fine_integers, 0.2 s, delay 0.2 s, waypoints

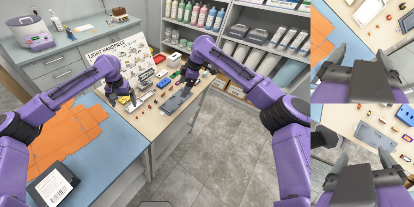R 629 -136 179, 1 20 -98, 100 -6 0, 94. L 559 150 140, -1 -10 -99, -6 -99 10, 94. Base. Head 0 49. Camera 131 0 628, 66 0 -75, 0 -100 0
62946,-13568,17916,-21737,-20510,-2196,9400,55866,15028,14000,30357,-903,-122,9400,0,0,0,13,8493

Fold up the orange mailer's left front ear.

62734,-13483,18036,-21649,-20607,-2236,9400,55655,15122,14128,30289,-1044,-244,9400,1044,-2,563,-71,8446
